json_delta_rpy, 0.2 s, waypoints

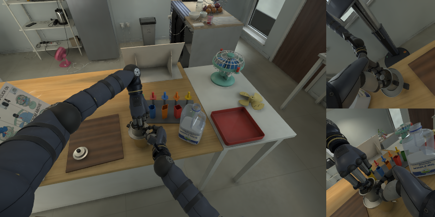R 521 161 1015, 42 80 -42, 89 -46 0, 1, tips 15 35 124, 16 57 125, 7 45 63, -10 43 56, -22 42 51. L 539 202 1039, 0 0 -100, 91 42 0, 10, tips 15 -33 125, 24 -60 126, 6 -56 125, -10 -43 56, -22 -42 51. Base. Head 10 48. Camera 128 13 1621, 66 12 -74, 17 -99 0

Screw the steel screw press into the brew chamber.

{"right": {"position": {"x": 0.3, "y": -0.8, "z": -0.3}, "rotation": {"roll": -0.1, "pitch": 0.1, "yaw": -0.3}, "grip": 0.00, "thumb": {"thumb_x": 5.4, "thumb_y": 24.9, "thumb_z": -10.6}, "index": {"index_x": 4.8, "index_y": -24.3, "index_z": -11.7}, "middle": {"middle_x": 0.0, "middle_y": 0.0, "middle_z": -0.1}, "ring": {"ring_x": -0.1, "ring_y": 0.3, "ring_z": -0.1}, "little": {"little_x": 0.4, "little_y": 0.0, "little_z": 0.0}}, "left": {"position": {"x": -0.3, "y": 1.0, "z": 0.1}, "rotation": {"roll": 0.0, "pitch": 0.0, "yaw": 2.7}, "grip": 0.15, "thumb": {"thumb_x": 0.0, "thumb_y": 2.3, "thumb_z": -0.1}, "index": {"index_x": 0.0, "index_y": -3.4, "index_z": -0.1}, "middle": {"middle_x": 0.0, "middle_y": -3.5, "middle_z": -0.1}, "ring": {"ring_x": 0.1, "ring_y": 0.4, "ring_z": 0.1}, "little": {"little_x": 0.4, "little_y": 0.2, "little_z": 0.1}}, "head": {"pan": -0.1, "tilt": 0.1}}
